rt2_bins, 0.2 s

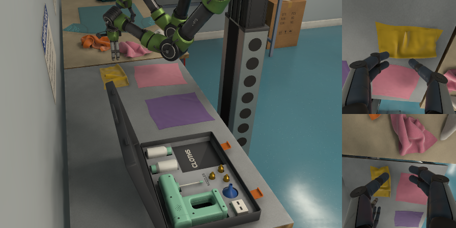R 407 -458 233, 2 -6 -100, -97 -23 0, 42, tips 0 -30 146, 12 29 146, -12 29 146. L 492 -230 142, 2 2 -100, 6 -100 -2, 41, tips 0 30 146, 12 -29 147, -12 -29 147. Base. Camera 563 1454 884, -18 -81 -56, -98 22 0

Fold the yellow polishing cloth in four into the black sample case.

0 130 139 117 123 124 150 169 128 128 128 128 128 128 128 128 128 135 126 122 130 126 125 170 128 128 128 128 128 128 128 128 128 128 128 128
